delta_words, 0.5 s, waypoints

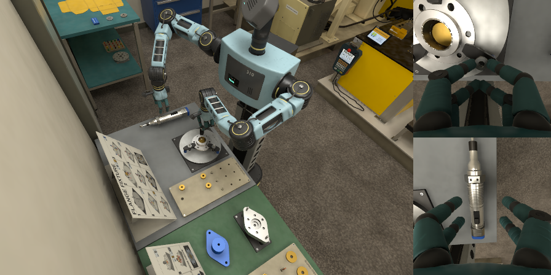R -198 979 918, 0 100 0, -43 0 90, 59, tips 19 -38 131, 19 38 131, -19 37 131, -19 -38 131. L 43 1010 816, 0 100 0, -50 0 86, 13, tips 19 13 130, 19 -16 131, -19 -9 129, -19 1 127. Base. Camera 1079, 4 81 59, 100 -5 0

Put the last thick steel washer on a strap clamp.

R right 0 tipaway 0 open 1t500500499i500501500m500501500r500499500 L down 5 tipaway 0 close 13t500479489i500535479m500527482r500476483 B500500500
